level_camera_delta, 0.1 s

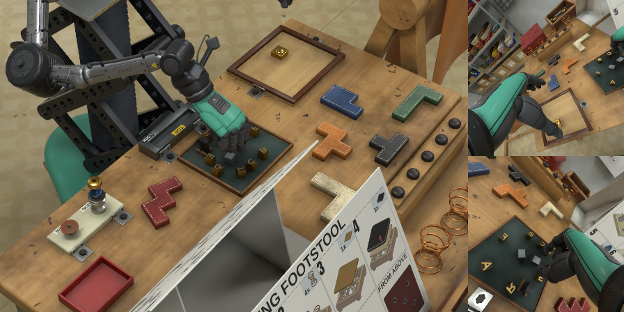R 10 1118 1115, 0 100 1, 87 0 -49, 15, tips 15 26 124, 15 67 125, 6 43 74, -10 40 66, -22 39 59. L 77 935 1390, 0 100 0, -83 0 56, 96, tips 15 12 123, 21 -106 124, 4 -106 125, -13 -107 122, -28 -104 102. Camera 1175, 1 72 70, 100 -2 0

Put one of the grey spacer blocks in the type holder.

R504513502500500500501t500500500i500500500m500500500r500500500l500500500 L500500500500500500500
